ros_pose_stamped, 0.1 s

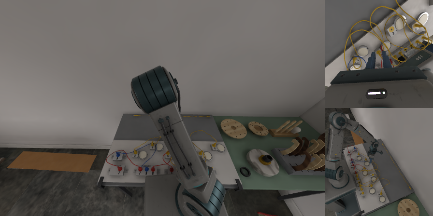R 400 64 159, -28 -13 -95, -53 -81 26, 19. Base. Camera 6 144 785, 72 -5 -69, -7 -100 0
pose: {position: {x: 0.4005, y: 0.0642, z: 0.1587}, orientation: {x: 0.943, y: -0.293, z: -0.116, w: 0.103}}
gripper: {position: 0.0193}
base: {forward: 0.0000, left: 0.0000, turn_left: 0.000}

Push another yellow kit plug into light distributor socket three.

pose: {position: {x: 0.4320, y: 0.0157, z: 0.1597}, orientation: {x: 0.930, y: -0.340, z: -0.060, w: 0.129}}
base: {forward: -0.0001, left: 0.0000, turn_left: 0.001}
